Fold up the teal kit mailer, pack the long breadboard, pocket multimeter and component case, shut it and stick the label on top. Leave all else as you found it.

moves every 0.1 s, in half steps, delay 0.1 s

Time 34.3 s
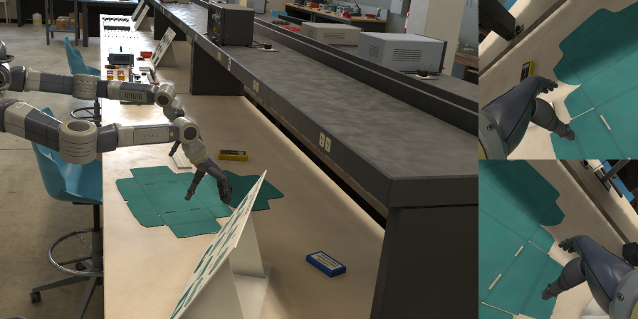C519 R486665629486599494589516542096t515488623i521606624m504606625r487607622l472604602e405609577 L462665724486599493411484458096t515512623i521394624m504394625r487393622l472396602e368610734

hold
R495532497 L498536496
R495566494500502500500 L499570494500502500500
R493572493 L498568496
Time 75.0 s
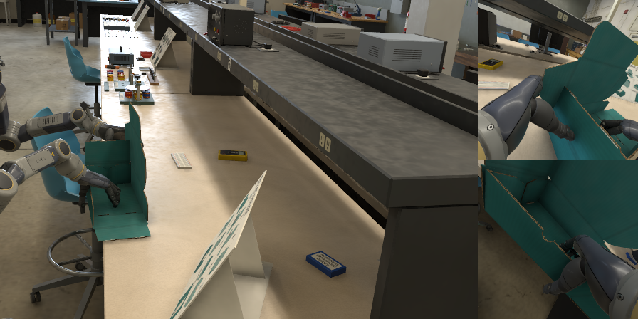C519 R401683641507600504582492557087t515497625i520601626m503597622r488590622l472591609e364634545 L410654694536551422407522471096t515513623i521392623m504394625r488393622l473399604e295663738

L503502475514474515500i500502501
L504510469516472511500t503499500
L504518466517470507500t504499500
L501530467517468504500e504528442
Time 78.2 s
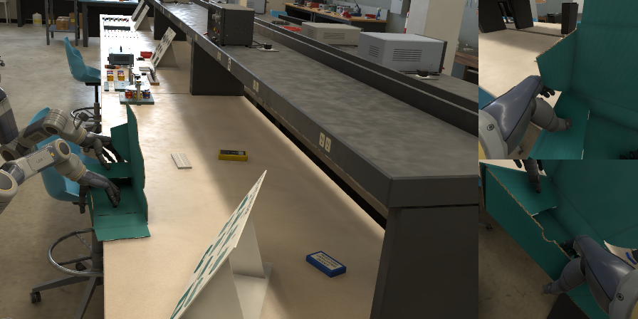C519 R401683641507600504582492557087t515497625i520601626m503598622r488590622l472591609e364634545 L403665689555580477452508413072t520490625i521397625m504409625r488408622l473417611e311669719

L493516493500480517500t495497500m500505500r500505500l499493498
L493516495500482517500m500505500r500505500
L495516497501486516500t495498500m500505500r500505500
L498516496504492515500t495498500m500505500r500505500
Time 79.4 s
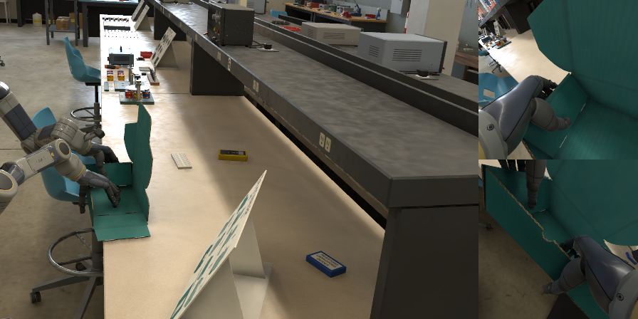C519 R401683641507600504582492557087t515497625i520601626m503598622r488590622l472591609e364634545 L401674686536593502473512404061t517489625i521397625m504428625r488427622l473411609e330661714

L504512498m500505500r500505500
L502508501t498494499i500503501m500502499r500491500
L501506503499498502500t500477496i500511503m500505498r500487500l500499500
L500506507497498501500t501462490i499520503m500509496l499500500
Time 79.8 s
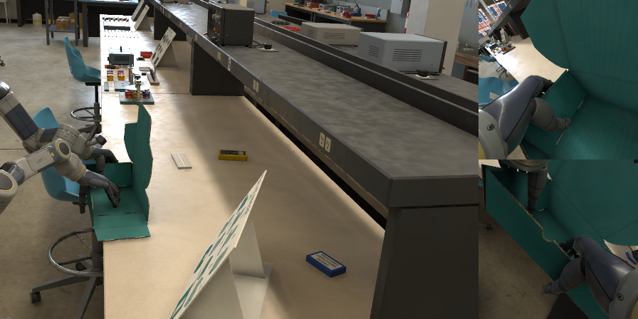C519 R401683641507600504582492557087t515497625i520601626m503598622r488590622l472591609e364634545 L401676686533594507473517405060t517489625i521397625m504431626r488431622l473411609e332660713

L500504510497498498500t502461489i499521503m500511496
L499502512495498497500i500516500m501517494r499500500l500501500
L500500517495496497500i500513498m501518495r500506500l500501500
L501500520496496499500t500477491i500509497m501518494r500508500l500502500
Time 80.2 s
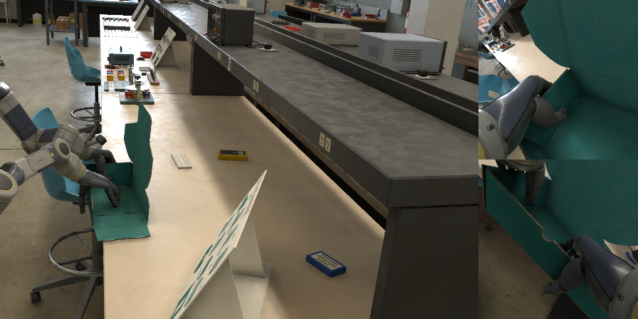C519 R401683640507600505581492557088t515497625i521601625m504598622r488590622l472591609e364634545 L401677686534594505474514404025t518468622i520420629m504435624r488419622l472412609e331661713

L501502520496496499500t501465485i500516493m501528491r500512500
Lt500463484i500512495m501526491r500514500l500502500
L503502514t500462484i500507497m501523492
Lt502464484i500504499m503521491r500508500l500502500
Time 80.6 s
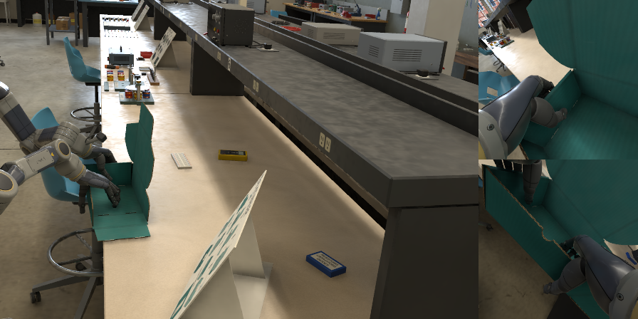C519 R401683640507600504581492557088t515497625i521602625m504598622r488590622l472591609e364634545 L401677688535594503476512404013t518467622i520433624m503445625r487432622l472414609e329662714

L503502507t501471486i500504499m503521490r500505500
Lt501470485i500506498m503522488r500504500
Lt501469484m503523487r500504500l500501500
Li500505499
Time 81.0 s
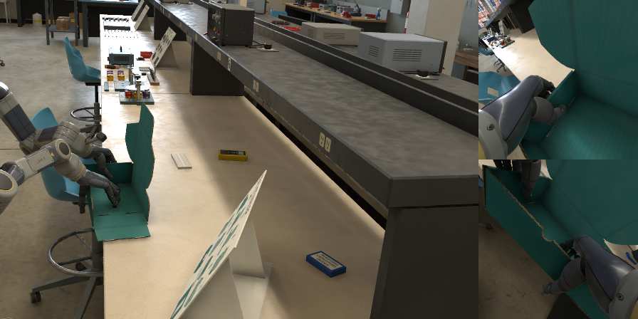C519 R401683640507600504582492557088t515497625i521602625m504598622r488590622l472591609e364634545 L400676688535594503476512404003t518460622i520436623m503448627r488441622l472416609e329662714

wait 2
Lt499468483i500504499m503523485l500501500
L505508506t498474488i501500500m502519489
L505512506t497479491i501497501m502518490
L504516508t497482492i501495501m502517490
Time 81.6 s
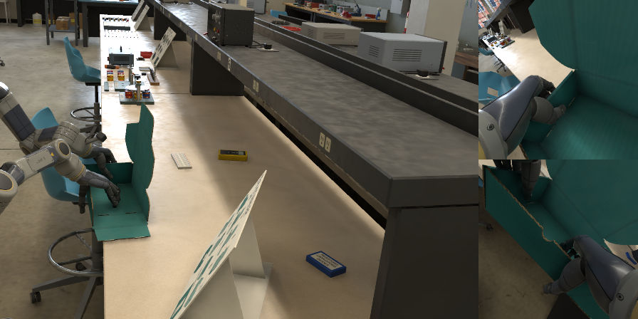C519 R401683640507600504582492557088t515497625i521602625m504598622r488590622l472591609e364634545 L400676688535594503476512404004t518461623i520436623m503448627r488443622l472418610e329662714

L504522508t496484494i500495502m502517491
L505522506t495486495i500498500m502516491
Lt499483494m501510496
Lt499484494i500500499
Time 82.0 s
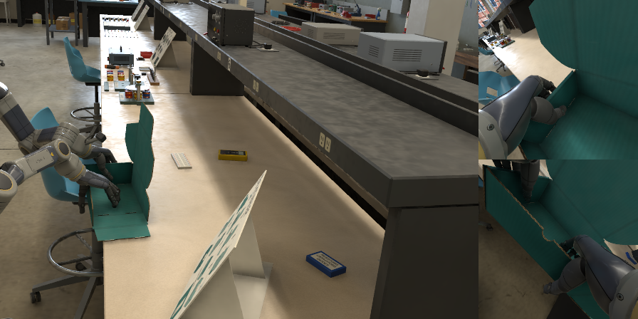C519 R401683640507600504582492557088t515497625i521602625m504599622r488590622l472591609e364634545 L401677689536593503476512404007t518463623i521431624m503450626r488443622l472418610e328663714

Li500499500
L505518503t497486495m500510496
Li500499500
hold
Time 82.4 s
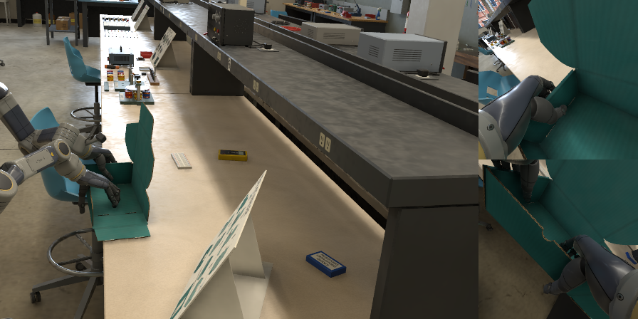C519 R401683640507600504582492557088t515497625i521602625m504598622r488590622l472591609e364634545 L400678689536593503476512404007t520461623i521431624m504449627r488443622l472418610e328663714

Lt498494498m501505498
Lt500501500m501500500
Lt500502500i500499500m501498500r500498500l500498500
Lt499503500i500497500m500497500r500497500l500497500
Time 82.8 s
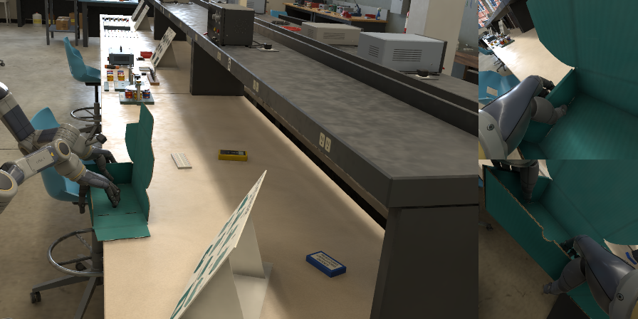C519 R401683640507600504582492557088t515497625i521602625m504598622r488590622l472591609e364634545 L400679689535594503476512404008t521463623i521430624m504449627r488443622l472418610e328663714

Lt499503500i500496500m500496500r500495500l500496500
Lt498509501i500491501m501488500r500488500l500493499
Lt495520500i500484501m501479499r500484500l500488496
Lt495519501i500488501m501483499l500491497
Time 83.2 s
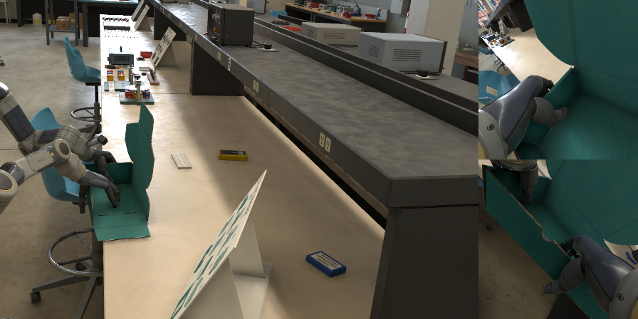C519 R401683640507600504582492557088t515497625i521602625m504598622r488590622l472591609e364634545 L401679689535594503477512403023t520469624i521423625m504440627r487434622l472411609e327663714

Lt496512500i500495500m500486498r500491500l500496499
Lt498503500i500502500m499493499l500502501
Lt499500500i500505500l501505502
Li500506500l501506502
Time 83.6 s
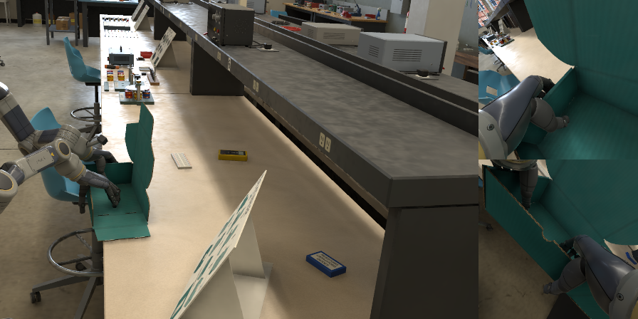C519 R401683640507600504582492557088t515497625i521602625m504598622r488590622l472591609e364634545 L401679689535594503477512403050t515484624i521416625m504423625r487423622l472407608e327663714

Li500506500l499502500
Ll500504500
L502500501l499504500
Ll500505500
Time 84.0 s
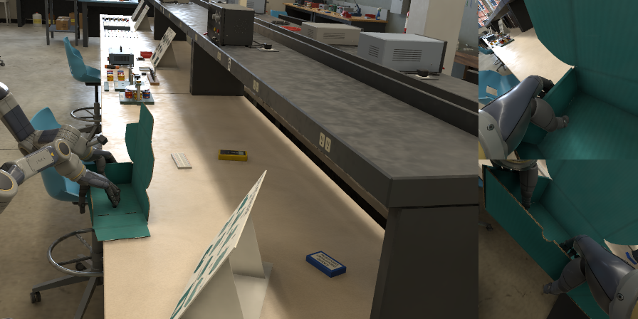C519 R401683640507600504582492557088t515497625i521602625m504598622r488590622l472591609e364634545 L401679689535594503477512403047t515484624i521422625m504422625r487422622l473415610e327663714

L503496499l499502499
L501490498
L498476496499504502500l499499498
L495456494499508502500
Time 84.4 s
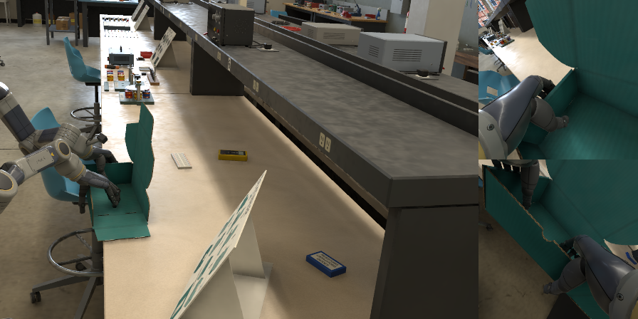C519 R401683640507600504582492557088t515497625i521602625m504598622r488590622l472591609e364634545 L401677689535594503476512404047t515484624i521422625m504422625r487422622l473420610e328663714

L495442494499512504500l500500499e503504475
L497440498500518507500e494512459
L499446504499522509500e495510465
L503452509498528511500e504500483
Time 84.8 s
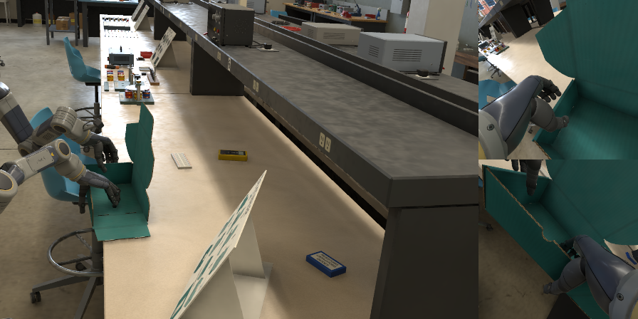C519 R401683640507600504582492557088t515497625i520602625m504598622r488590622l472591609e364634545 L399665688531595498465510407047t515484624i521422625m504422625r487422622l472420609e329663710

L504464512496534512500e508494503
L501480516495536514500
L497498515496532512500
L495512511499524509500
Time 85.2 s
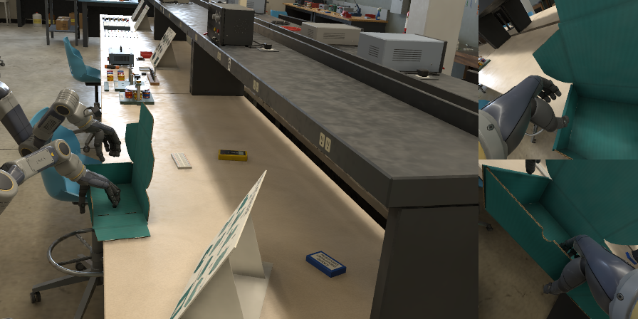C519 R401683640507600504582492557088t515497625i520602625m503598622r488590622l472591609e364634545 L399658690520597489442503418047t515484624i521422625m504422625r487422622l472420609e330663709

L494524508498514506500
L498534503499506502500
L500540500
L500544500
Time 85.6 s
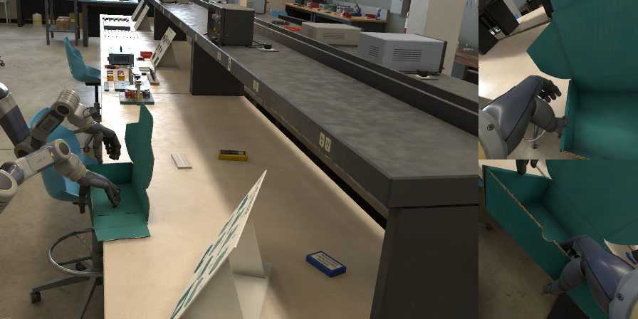C519 R401683640507600504582492557088t515497625i521602625m504598622r488590622l472591609e364634545 L398661691517597486435500424047t516485624i521422625m504422625r487422622l472420609e325665711

L503546499
Rt500499500m501497503r500505500l500504498 L506546499t496500501
R506504502500500500500m501499503r500509500l500508497 L509504501502500501500t495501502i500499500m500499500r500499500l500499500
hold
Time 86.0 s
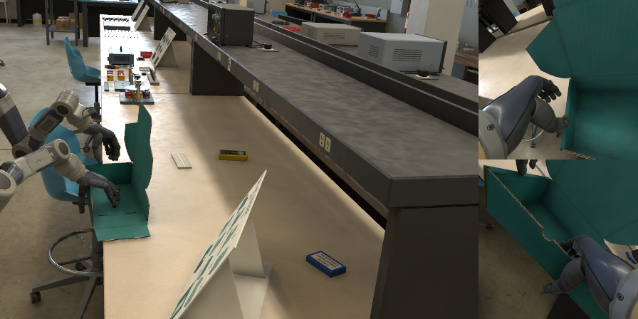C519 R401683640507600504582492557089t515497625i521602625m504599623r488593622l473592608e364634545 L397662691516597483434498425046t518483623i521422625m504422625r487422622l472420609e324665711

Lt496502501
R497506501495500507500t500501500m500493501r500493500l500496501 Lt499499500
hold
Rt500506501i500501500m500492501r500493500 L497508501
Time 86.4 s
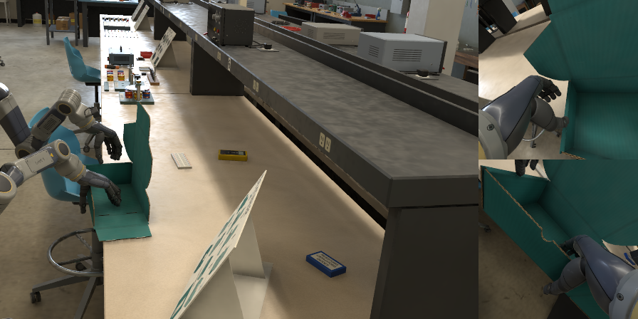C519 R402682640508600505581490557086t515496624i521597627m504598625r488595622l473593608e363635545 L398662691516597484434498425049t514485625i521422625m504421625r487422622l472419609e325665711

Rt500507501i500500499m500492501
R498508499497500505500t500505501 L494498505499500497500
R497512498495500507500t500501500i500501499 L488482518497500491500t500499500
R497516498493500510500t500499500m500493501 L487474533490502483500
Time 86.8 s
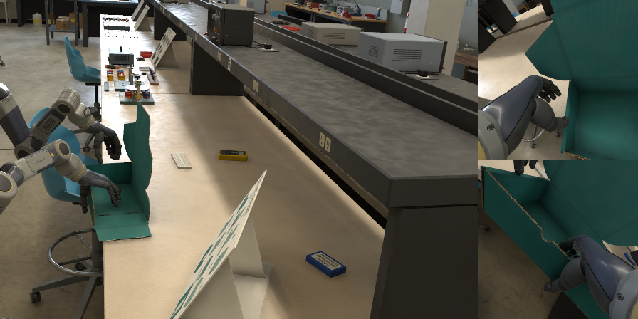C519 R402682641508600505581490558081t515501625i521597626m504597625r488591622l474588609e363635545 L398661692518597483434499425049t514485625i521421625m504421625r487421622l472419609e325665711

R497522498492500512500t500498500i500502500 L491480542481510482500t501500500
R496528495491500513500 L492488548476514479500
R496532495490500515500t500499500 L491490552475516476500
R496534495490500515500 L491488552477516477500
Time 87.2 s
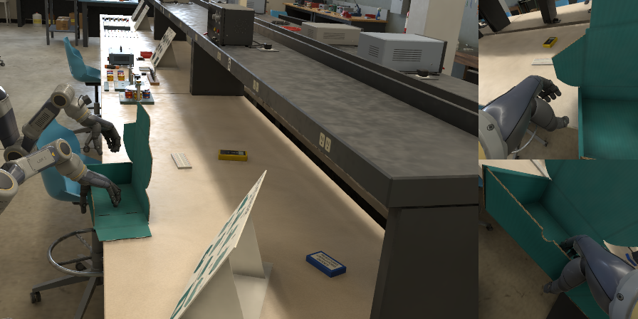C519 R402683640507600504581492558087t515498625i521600626m503599623r488591622l474588609e364634545 L396656701530590468429499430049t515485625i521421625m504421625r487421622l472419609e314669712

L493486553477514477500
R499536494m501491502 L500488546476514479500
L512490532474514482500
L523492523473514484500
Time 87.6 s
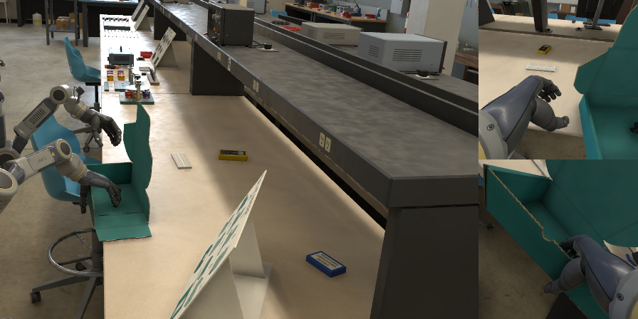C519 R402683640507600504580492559087t515498625i521600626m503599623r488591622l474588609e364634545 L395653710539576449421500439049t515485625i521421625m504421625r487421622l472419609e303672710

Rt500499500 L531494522471514485500
L534494521470516487500
L536494522469516486500
L537496521470516487500
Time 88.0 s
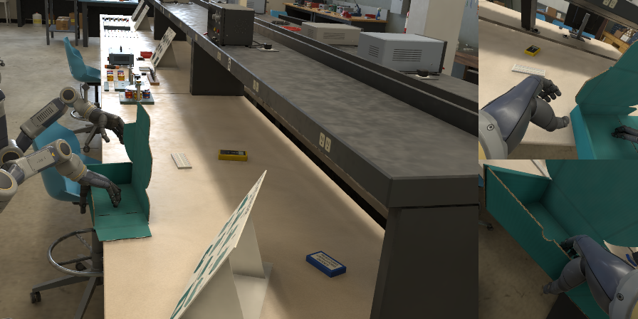C519 R402683640507600504580492559088t515497625i521600626m503599623r488591622l474588609e364634545 L401650714540558429414497449049t515485625i521421625m504421625r487421622l472419609e304672712

L538498519470516487500
L539496517472516488500
L539498514474516489500
L533500508477514491500
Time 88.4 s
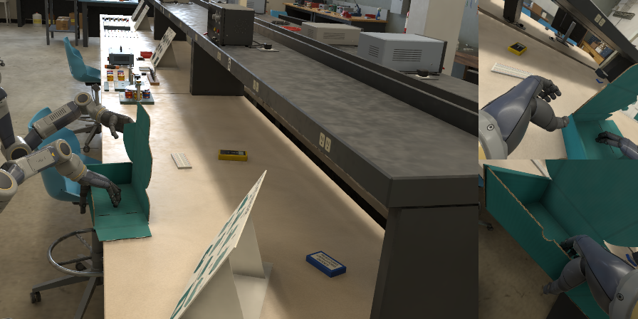C519 R402683640507600504580492559089t515496625i521600626m503599623r488591622l473589609e364634545 L408648718534537414408496462049t515485625i521421625m504421625r487421622l472419609e309670717

L526500501483512493500
L527502482489512495500
L536506459496510499500
L531506451499512502500
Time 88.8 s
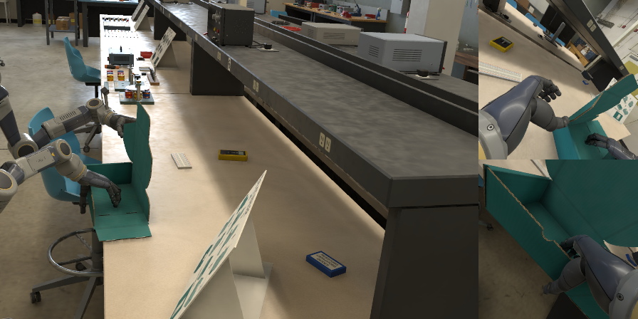C519 R402683640507600504580492559088t515496625i521600626m503599623r488591622l473589609e364634545 L414647715527525407404497472049t515485625i521421625m504421625r487421622l472419609e314667720

L518504456500514500500e512492508
L502502462500514500500
L488500460502510501500
L484496460t501496499
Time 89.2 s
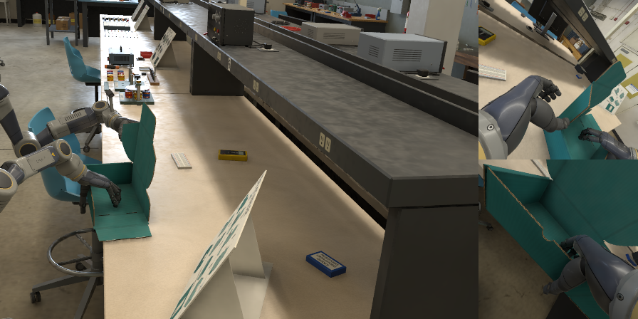C519 R402683640507600504581492559088t515496625i521600626m503599623r488591622l473589609e364634545 L415648706517525405402497482052t514488625i521421625m504421625r487421622l472419609e317666721

L488494460t501496499
L496492461
L502490462t503498500
L509490462
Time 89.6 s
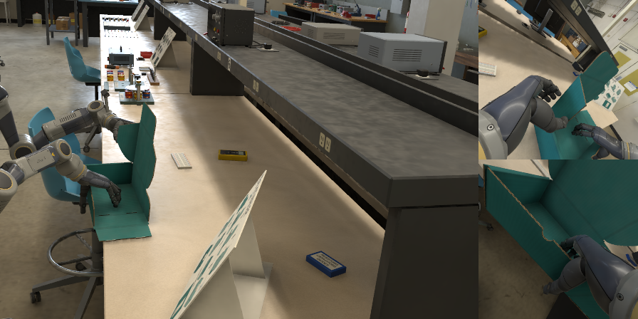C519 R402683640507600504580492559088t515496625i521600626m503599623r488591622l473589609e364634545 L413646698516526405402496482048t513484624i521421625m504421625r487421622l472419609e314668718

L517490461t504499500
R493534495490500518500 L515492464t504499500
L506496473t503499501
Ri502498501 Lt502500501i502500501
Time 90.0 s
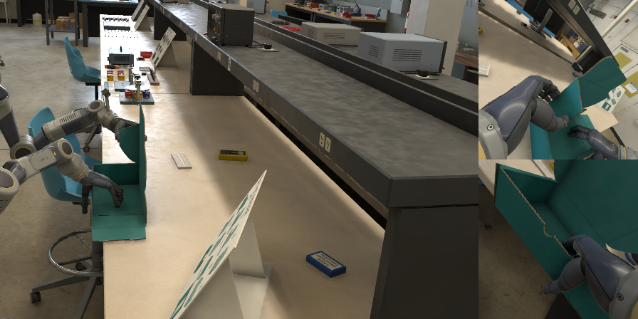C519 R403683640507600503581493558090t516497625i519603625m501600622r488591622l473589609e364633545 L416644693518525405402496481047t516483624i519421625m504421625r487421622l472419609e315668717

Lt502501501
Rt500501500 Li503501501
Rt500504500i502496501 L506498480500506500500t500495500i502505500m500505500r500505500l500505500
Rt500506500i502495501m503488503 L518496474499510497500t499495500i501505500
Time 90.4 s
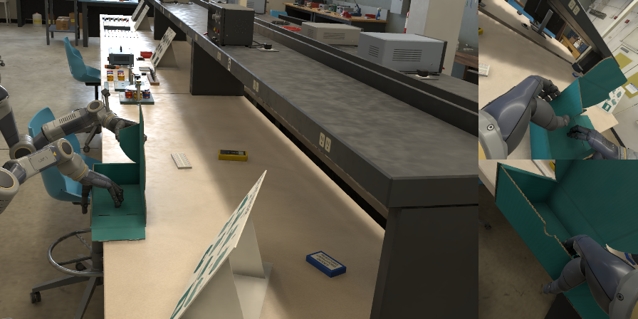C519 R403683640507600503582493557090t516497625i519603625m501601622r488591622l473590609e364634545 L416644693518525405402496480047t516483625i520421625m504421625r487422622l472419609e315668716

Rt499504500 L527496468502512494500r500506500l500505500
Rt499500500 L533496462502514494500t499500499i501505500m500505500r500506500l500505500
Rt500497500i503495502m504494504r500505500l499505498 L529496462502512497500r500506500l500505500
Rm505489504r500499500l499502499 L519496465502506497500m500505500r500506500l500505500
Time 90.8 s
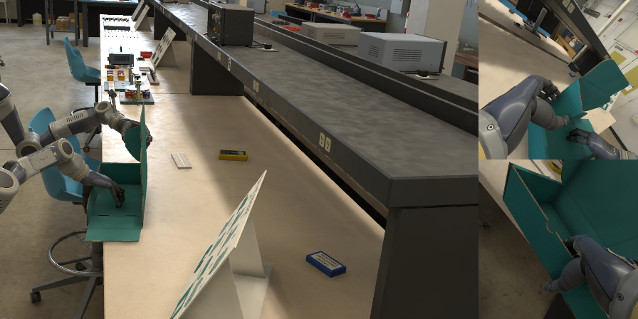C519 R404683639508600502582492557087t515501625i518605624m499601621r488591622l473590609e364633545 L422643690513525404401499486043t515483625i520422625m504428625r487429622l472426609e320666718

Rt500497500m505497504r500508500l499509496 L510500468501500498500m500505500r500506500l500505500
Rr500506500 L504500469501498498500m500505500r500506500l500505500
Rt500498500i503494502 L503500471501498498500i502500500m500505500r500506500l500505500
Rt500497499i502492501m506494504 L503500471500498500500m500505500r500506500l500505500
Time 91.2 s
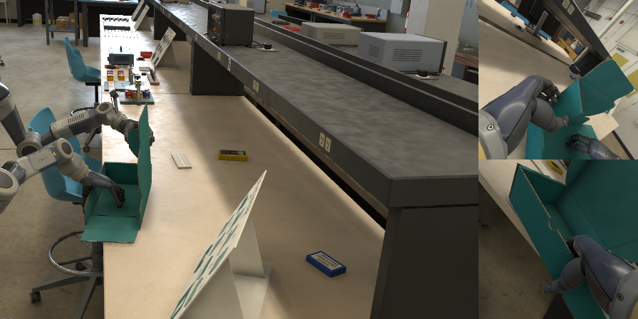C519 R404683639508600502582492556093t515498625i519606624m497604621r487596622l473595607e364634545 L425643688518525405402500482041t515483624i519422625m504434625r487437622l472432609e321665717

Ri503491502m507492505 L505500472500498500500i502500500m500505500r500506500l500505500
Ri503488502m508491506 L505500475502500501500i502500500m500505500r500506499l500505500
Ri503487502m509489506 L504500476502502501500i502500500m500505500r500506499l500505500
Ri503486502m510487506 L505500479501502498500t500501501m500505500r500506500l501505500
